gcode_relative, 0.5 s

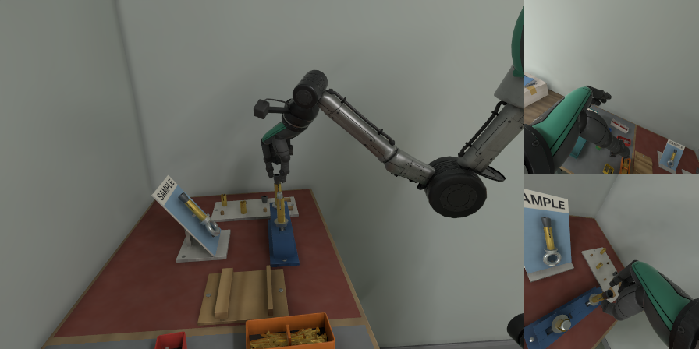R 465 -445 153, 1 -1 -100, 48 -87 1, 19, tips 16 25 124, 13 75 129, 7 43 74, -10 40 66, -22 39 59. L 393 118 569, 49 -63 -60, -82 -56 -8, 96, tips 15 12 123, 21 -106 124, 4 -106 125, -13 -107 122, -28 -104 102. Base. Camera 532 255 398, -4 -94 -33, -100 7 -7

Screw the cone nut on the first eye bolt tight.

T1 G91 G1 X0.0 Y0.0 Z0.0 A0.0 B0.0 C0.0 S0.0
T1 M100 (thumb) -0.2 3.0 0.6
T1 M100 (index) 2.8 -14.2 -2.1
